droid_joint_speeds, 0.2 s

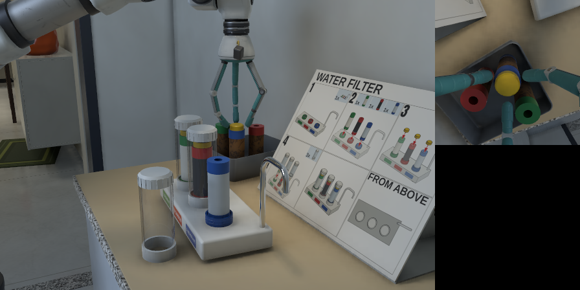R joints 124 22 -111 90 115 -81 -70, 648 -65 139, 0 -1 -100, -66 75 -1, 45, tips 0 -29 199, 25 14 199, -25 14 199. Torso joints 263. Base. Camera 235 -1075 409, 32 90 -29, 94 -34 -1

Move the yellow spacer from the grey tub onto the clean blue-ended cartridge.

[-0.02, 0.00, 0.00, 0.01, -0.02, 0.02, 0.01, 0.78, 0.000, 0.018, 0.000, -0.017, -0.009, 0.000, 0.013, -0.008, 0.000, 0.000, 0.000, 0.000, 0.00]
